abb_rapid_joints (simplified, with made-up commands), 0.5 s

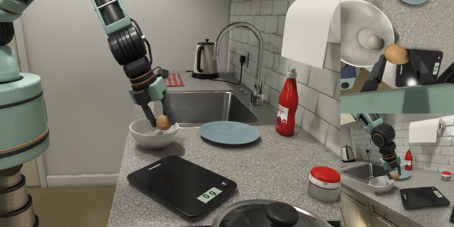R joints 62 49 -21 97 -116 -35 37, 240 -606 104, 33 -20 -92, 21 -93 28, 50. Torso joints 292. Camera -300 -1117 387, 70 63 -32, 67 -74 0
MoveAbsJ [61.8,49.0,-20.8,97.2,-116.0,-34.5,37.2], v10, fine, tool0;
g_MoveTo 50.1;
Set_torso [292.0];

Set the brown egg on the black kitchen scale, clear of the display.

MoveAbsJ [69.1,67.9,-32.3,65.6,-120.3,-60.4,84.5], v300, fine, tool0;
g_MoveTo 47.7;
